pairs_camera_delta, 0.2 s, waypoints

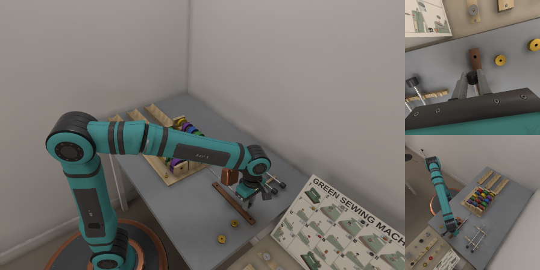R 176 270 921, 0 83 55, -79 34 -51, 22. Camera 811, 6 -79 -61

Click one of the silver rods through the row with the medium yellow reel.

position x=-80 y=+20 z=-35 rotation rx=-0.3 ry=+0.1 rz=+0.4 grip=-10
